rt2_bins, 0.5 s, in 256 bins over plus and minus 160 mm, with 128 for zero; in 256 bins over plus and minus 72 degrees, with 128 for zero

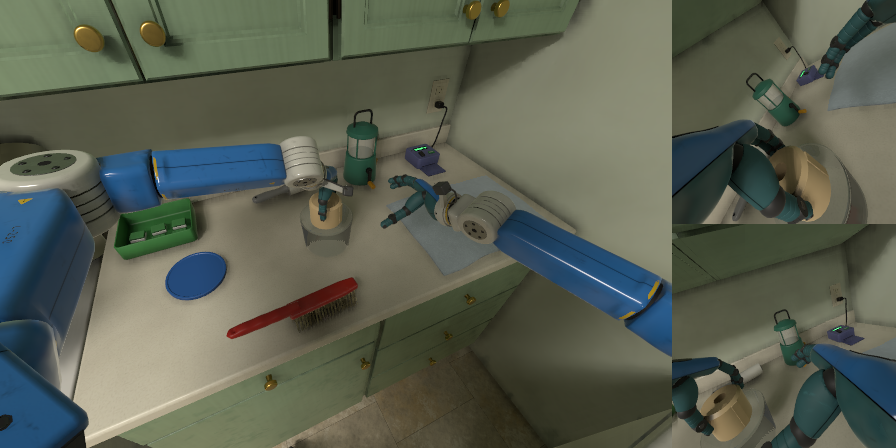R 653 -7 174, 5 87 -50, 100 -6 0, 96, tips 15 -31 112, 21 124 112, 4 124 113. L 665 133 142, 9 0 -100, -100 3 -9, 69, tips 15 -4 125, 21 -89 125, 4 -87 125. Base. Camera 136 15 587, 71 13 -69, 18 -98 0

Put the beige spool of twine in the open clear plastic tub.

0 128 128 128 128 128 128 0 128 128 128 128 128 128 128 128 128 128 128 81 128 128 128 109 128 128 128 128 128 128 128 128 128 128 128 128
